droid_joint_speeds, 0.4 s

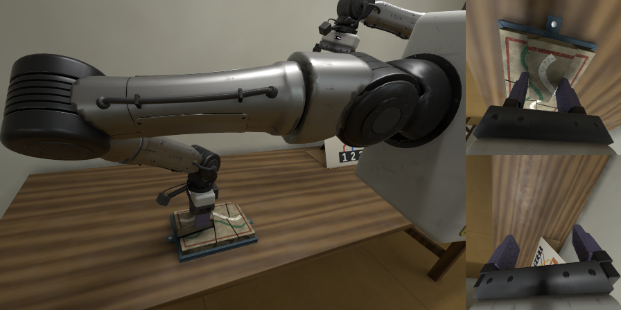R joints 107 18 -84 102 -72 89 -42, 445 23 467, 2 15 -99, 79 60 11, 94. L joints 11 87 -55 127 -123 58 151, 262 422 73, 0 0 -100, 98 20 0, 50. Torso joints 464. Base. Camera -229 476 536, 85 -23 -47, -20 -97 10

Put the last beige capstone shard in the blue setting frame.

[0.00, 0.00, 0.00, 0.00, 0.00, 0.00, 0.00, 0.00, -0.01, -0.06, -0.01, -0.04, -0.05, 0.01, 0.01, 0.57, 0.000, 0.000, 0.000, 0.000]
